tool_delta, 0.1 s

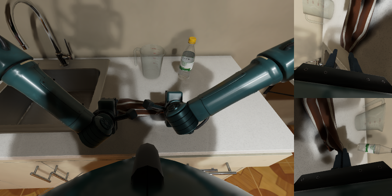R 84 416 349, 0 64 77, 0 -77 64, 2. L -126 433 341, 1 57 82, 0 82 -57, 36. Base. Head 0 48. Camera 1403, 0 74 67, 100 0 0

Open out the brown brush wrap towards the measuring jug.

R500498501499500500501 B500500500 E500500
